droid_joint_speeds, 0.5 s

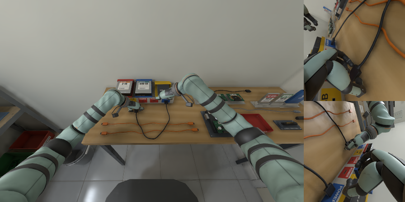R joints 53 35 -31 99 87 -83 -25, 552 -69 921, 45 1 -89, -2 100 0, 20, tips 14 17 90, 14 62 91, 5 36 62. L joints 44 32 -30 90 85 -81 -26, 543 100 819, 24 4 -97, -14 99 0, 20, tips 13 -17 91, 14 -62 91, 5 -37 62. Torso joints 227. Base. Head 0 40. Camera 154 0 1349, 67 0 -74, 0 -100 0

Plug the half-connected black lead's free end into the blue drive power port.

[-0.09, -0.03, -0.06, 0.48, -0.49, 0.03, 0.28, 0.75, 0.000, 0.000, 0.000, 0.000, 0.000, 0.000, 0.000, 0.000, 0.000, 0.00, 0.00, 0.00, 0.00, 0.00, 0.00, 0.00, 0.75, 0.000, 0.000, 0.000, 0.000, 0.000, 0.000, 0.000, 0.000, 0.000, 0.000, 0.000, 0.000, 0.000, 0.00, 0.00]
